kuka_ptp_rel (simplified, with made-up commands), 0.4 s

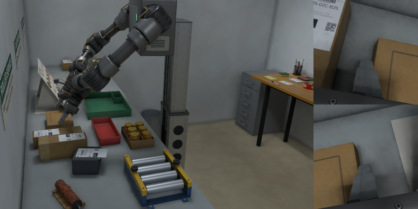R joints 47 30 -91 86 -19 -52 -81, 567 -176 872, 57 4 -82, 13 -99 4, 0. L joints 48 9 -92 77 -41 -69 -46, 535 58 872, 56 11 -82, 14 -99 -4, 0. Torso joints 946. Base. Camera 423 1664 1570, -23 -91 -35, -97 24 4

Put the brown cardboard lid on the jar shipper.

R: PTP_REL {A1 -0.86, A2 -1.90, A3 -1.57, A4 -3.29, A5 3.05, A6 1.17, A7 -1.31}
L: PTP_REL {A1 0.20, A2 -1.99, A3 -3.68, A4 -4.34, A5 4.41, A6 2.70, A7 -1.06}
